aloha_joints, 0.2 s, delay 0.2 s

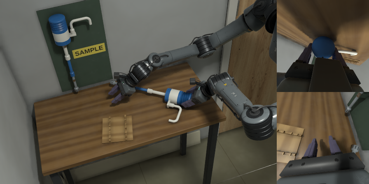R joints 39 25 -24 69 -21 -57 -149, 753 -339 838, 69 -18 -70, 4 -96 28, 40. L joints 74 1 -103 98 -38 -46 -53, 419 -210 824, 47 -52 -72, 63 76 -14, 68. Torso joints 348. Base. Camera 902 807 1947, -17 -70 -69, -95 30 -7
[1.298, 0.023, -1.803, 1.711, -0.659, -0.796, -0.917, 0.72, 0.687, 0.437, -0.422, 1.206, -0.364, -0.990, -2.595, 0.42, 0.348, 0.000, 0.000, 0.000]

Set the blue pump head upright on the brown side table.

[1.298, 0.024, -1.805, 1.711, -0.656, -0.796, -0.919, 0.90, 0.687, 0.437, -0.422, 1.206, -0.364, -0.990, -2.595, 0.42, 0.348, 0.000, 0.000, 0.000]
